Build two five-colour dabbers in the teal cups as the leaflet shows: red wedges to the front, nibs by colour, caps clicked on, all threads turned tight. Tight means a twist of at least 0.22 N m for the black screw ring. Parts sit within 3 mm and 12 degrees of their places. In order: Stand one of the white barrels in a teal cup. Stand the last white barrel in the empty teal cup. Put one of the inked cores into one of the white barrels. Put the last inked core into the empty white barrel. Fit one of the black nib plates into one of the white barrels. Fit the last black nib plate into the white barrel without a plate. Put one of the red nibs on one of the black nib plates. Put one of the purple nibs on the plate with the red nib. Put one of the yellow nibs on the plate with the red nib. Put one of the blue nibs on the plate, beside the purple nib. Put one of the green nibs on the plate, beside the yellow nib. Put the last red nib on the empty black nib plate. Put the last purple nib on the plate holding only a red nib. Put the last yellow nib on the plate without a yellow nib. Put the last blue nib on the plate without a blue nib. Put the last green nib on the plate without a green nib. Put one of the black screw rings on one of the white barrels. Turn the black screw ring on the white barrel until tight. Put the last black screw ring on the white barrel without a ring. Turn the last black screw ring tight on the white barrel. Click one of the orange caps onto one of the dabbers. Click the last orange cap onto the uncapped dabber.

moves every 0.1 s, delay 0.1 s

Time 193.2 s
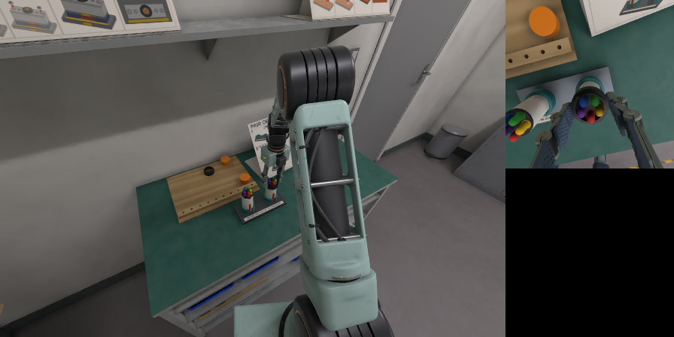C543 R524652388500600500592500540055e522526320

R498501500499548501500e483503500
R498501500500548502500
R498501500500548502500
R498501500500547502500
R498501501500547501500
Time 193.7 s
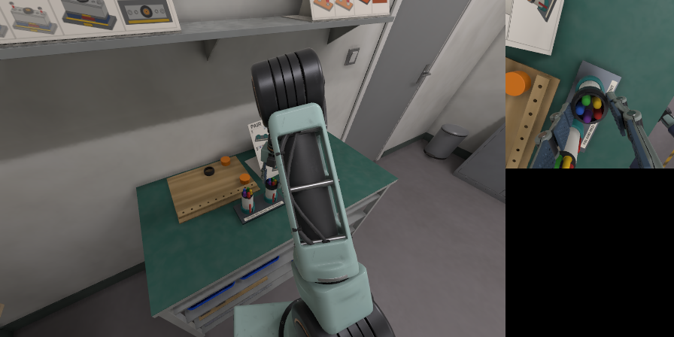C543 R524652388501600500588499452055e513528320

R498501501500547501500
R498501501500549501500
R498501501500541501500e486506499
R499501501500530501500
R499501501501518501514
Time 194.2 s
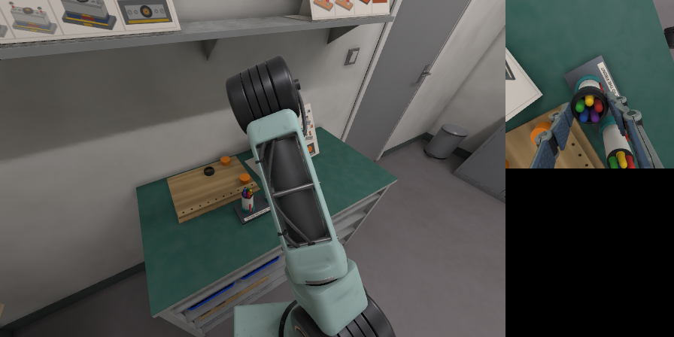C543 R524652388500600499521499402055e505530319

hold
hold
hold
hold
hold
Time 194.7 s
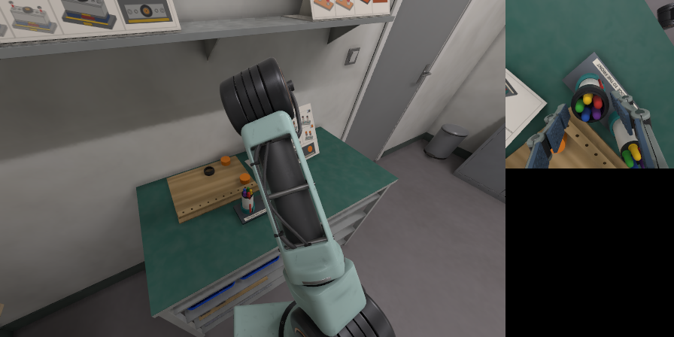C543 R523652388499600500505500400069e504531319

R500500500500496500500
R500500500500488500500
R500500500500476500500
R500500500500463500500
R501500500501455499500
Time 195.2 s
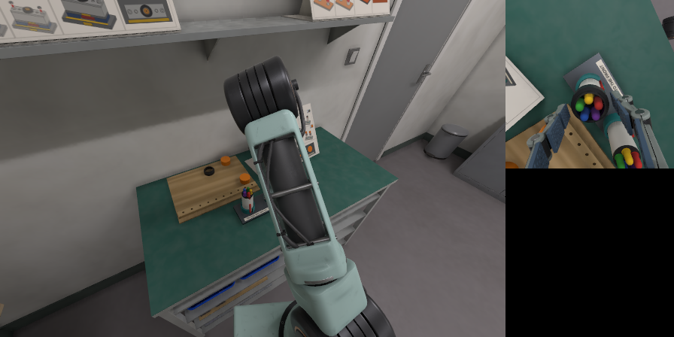C543 R523652388499600500524500403069e506530319

R501500500501453499500
R500500500501452500500
R500500500500452500500
R501500499500452500500
R500499500501453500500
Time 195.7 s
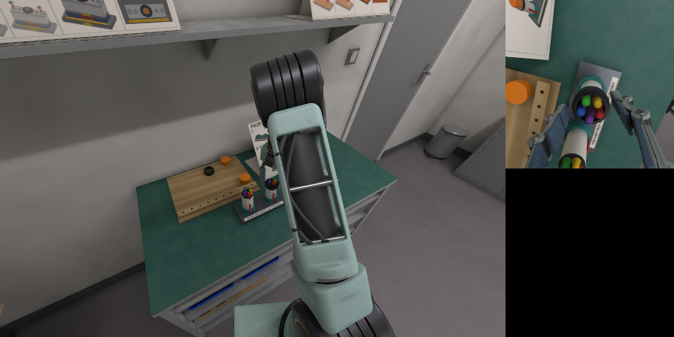C543 R523653388500600500590500457069e514527320

R500500500501453500500
R500500500501453500500e511498501
R501500500500452499500
R501500500500452499500
R500500500501452500500
